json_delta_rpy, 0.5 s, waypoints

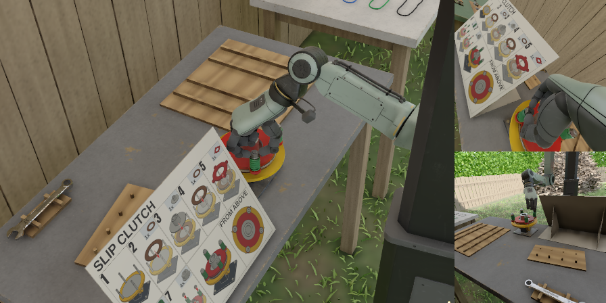R 98 466 144, 0 0 -100, -42 91 0, 7, tips 22 35 129, 24 72 132, 8 52 89, -14 49 80. Base. Camera -866 82 1149, 66 31 -69, 37 -93 -6

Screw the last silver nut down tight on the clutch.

{"arm": {"position": {"x": -1.7, "y": 0.5, "z": -0.5}, "rotation": {"roll": -0.4, "pitch": 0.3, "yaw": 24.3}, "grip": 0.00, "thumb": {"thumb_x": 2.2, "thumb_y": 15.2, "thumb_z": -6.4}, "index": {"index_x": 3.2, "index_y": -15.0, "index_z": -8.8}, "middle": {"middle_x": 0.0, "middle_y": 0.1, "middle_z": -7.2}, "ring": {"ring_x": 0.0, "ring_y": 0.1, "ring_z": -5.8}}, "base": {"forward": 0.1, "left": 0.0, "turn_left": 0.0}}
